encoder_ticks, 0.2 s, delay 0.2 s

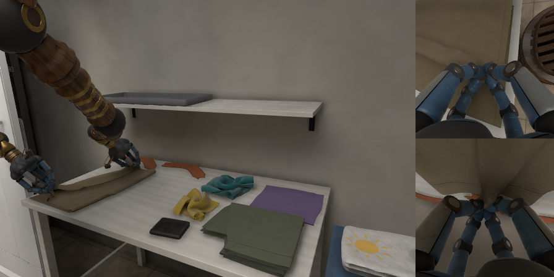R joints -14 50 -68 50 3 -74 27, 816 161 51, 64 -21 -74, 60 74 31, 0, tips 0 -14 178, 13 3 178, 1 6 182, -7 -3 179. L joints -53 -49 49 123 71 -63 48, 396 270 62, 27 -61 -74, -75 -62 24, 11, tips 0 7 177, 5 -6 175, -3 -23 173, -14 -4 176. Torso joints 459. Base. Camera -260 -855 545, 85 46 -25, 46 -89 -3
1887,2618,1269,2619,2086,1203,2356,0,0,-14,178,13,3,178,1,6,182,-7,-3,179,1447,1491,2603,3449,2855,1332,2597,11,0,7,177,5,-6,175,-3,-23,173,-14,-4,176,459,0,0,2048

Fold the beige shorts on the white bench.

1881,2618,1271,2609,2087,1211,2358,0,0,16,155,-29,0,143,0,-45,138,36,0,139,1446,1487,2602,3439,2860,1343,2588,0,0,-22,155,-30,0,143,0,6,153,24,0,145,460,0,0,2048
